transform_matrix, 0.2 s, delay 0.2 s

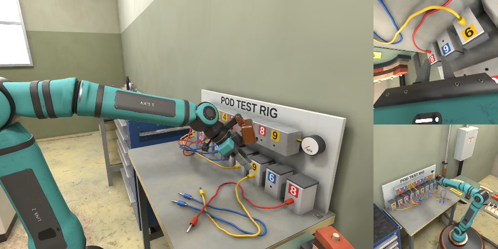R 539 -299 147, 41 -55 -73, 86 50 11, 27. Camera -61 -607 479, 68 68 -28, 70 -71 -2
matrix: -0.307 0.858 0.412 0.539 0.666 0.503 -0.551 -0.299 -0.680 0.105 -0.726 0.147; gripper: 0.027

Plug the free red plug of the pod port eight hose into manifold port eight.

matrix: -0.071 0.983 0.168 0.501 0.754 0.163 -0.637 -0.306 -0.654 0.081 -0.753 0.156
